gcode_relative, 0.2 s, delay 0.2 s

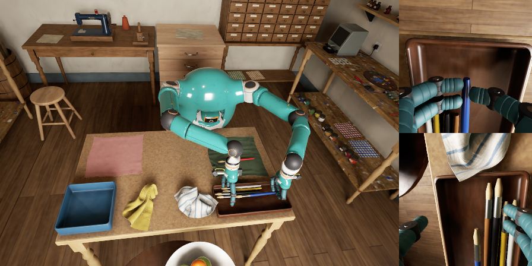R 643 6 86, 27 0 -96, -96 1 -27, 101, tips 0 -59 145, 12 58 147, -12 59 146. L 634 248 41, 0 -1 -100, 100 0 0, 6, tips 0 13 130, 12 -10 130, -12 -11 131. Base. Camera 1189 -264 1000, -71 14 -69, 13 99 7

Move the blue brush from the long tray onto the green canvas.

T1 G91 G1 X0.0 Y0.0 Z0.0 A0.0 B0.0 C0.0 S100.6
T2 G91 G1 X-13.1 Y-2.6 Z3.7 A0.0 B0.0 C0.0 S0.0
